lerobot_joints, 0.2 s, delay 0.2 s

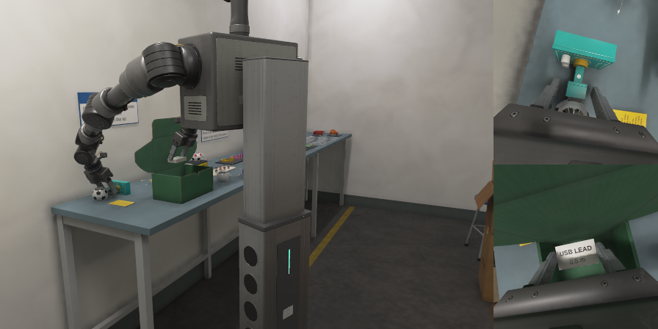R joints 93 10 -115 110 -58 -34 -15, 528 -38 180, 47 18 -87, 36 -93 0, 74. L joints 71 13 -122 28 -27 37 -117, 704 210 33, 19 -46 -87, -93 -37 0, 60. Torso joints 865. Base. Camera -870 781 457, 74 -65 -20, -66 -75 0
{"right_j1.pos": 92.9, "right_j2.pos": 9.7, "right_j3.pos": -115.3, "right_j4.pos": 109.7, "right_j5.pos": -58.1, "right_j6.pos": -34.5, "right_j7.pos": -15.4, "right_grip.pos": 67, "left_j1.pos": 71.1, "left_j2.pos": 13.0, "left_j3.pos": -121.8, "left_j4.pos": 28.1, "left_j5.pos": -26.6, "left_j6.pos": 37.3, "left_j7.pos": -117.2, "left_grip.pos": 55, "t1.pos": 864.9, "forward.pos": 0.0, "left.pos": 0.0, "turn_left.pos": 0.0}

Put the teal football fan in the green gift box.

{"right_j1.pos": 92.9, "right_j2.pos": 9.8, "right_j3.pos": -115.3, "right_j4.pos": 109.7, "right_j5.pos": -58.0, "right_j6.pos": -34.5, "right_j7.pos": -15.5, "right_grip.pos": 65, "left_j1.pos": 70.9, "left_j2.pos": 12.4, "left_j3.pos": -122.2, "left_j4.pos": 27.0, "left_j5.pos": -26.4, "left_j6.pos": 37.8, "left_j7.pos": -117.0, "left_grip.pos": 45, "t1.pos": 865.0, "forward.pos": 0.0, "left.pos": 0.0, "turn_left.pos": 0.0}
